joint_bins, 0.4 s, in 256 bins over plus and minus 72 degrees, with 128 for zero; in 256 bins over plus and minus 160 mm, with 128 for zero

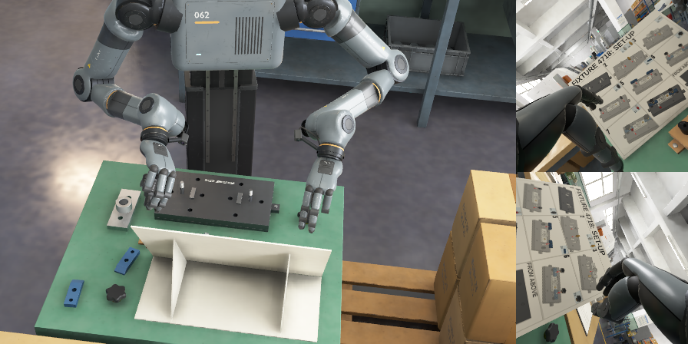R joints -13 30 -30 133 -32 -56 22, 498 -202 223, 55 -36 -76, 83 36 43, 23, tips 17 27 124, 25 66 125, 6 66 125, -13 40 66. L joints -3 51 -31 130 8 -45 40, 512 164 173, 32 -12 -94, -88 33 -34, 96, tips 17 13 122, 29 -106 123, 6 -107 125, -13 -40 67. Torso joints 756. Base. Camera 1655 -152 1350, -74 12 -67, 12 99 5

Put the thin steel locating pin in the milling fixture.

128 128 116 130 144 107 160 61 128 128 128 128 128 128 128 128 128 128 128 128 128 128 128 128 128 128 128 255 128 128 128 128 128 128 128 128 128 128 128 128 127 128 128 128
